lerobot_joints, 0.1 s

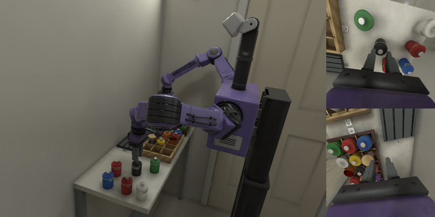R joints 142 41 15 102 -36 -64 129, 501 -339 124, 0 0 -100, 100 3 0, 30. L joints 125 55 42 122 -61 -77 81, 420 232 93, 0 0 -100, -3 100 0, 30. Torso joints 726. Base. Camera 38 1038 677, 31 -88 -36, -93 -36 9
{"right_j1.pos": 141.6, "right_j2.pos": 40.5, "right_j3.pos": 14.7, "right_j4.pos": 101.7, "right_j5.pos": -35.9, "right_j6.pos": -63.9, "right_j7.pos": 129.0, "right_grip.pos": 32, "left_j1.pos": 124.8, "left_j2.pos": 55.0, "left_j3.pos": 42.1, "left_j4.pos": 122.5, "left_j5.pos": -61.1, "left_j6.pos": -76.7, "left_j7.pos": 80.7, "left_grip.pos": 32, "t1.pos": 726.5, "forward.pos": 0.0, "left.pos": 0.0, "turn_left.pos": 0.0}

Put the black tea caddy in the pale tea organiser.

{"right_j1.pos": 141.6, "right_j2.pos": 40.5, "right_j3.pos": 14.7, "right_j4.pos": 101.7, "right_j5.pos": -35.9, "right_j6.pos": -63.8, "right_j7.pos": 129.0, "right_grip.pos": 32, "left_j1.pos": 122.0, "left_j2.pos": 54.4, "left_j3.pos": 41.1, "left_j4.pos": 122.0, "left_j5.pos": -65.2, "left_j6.pos": -72.7, "left_j7.pos": 80.8, "left_grip.pos": 32, "t1.pos": 726.5, "forward.pos": 0.0, "left.pos": 0.0, "turn_left.pos": 0.0}
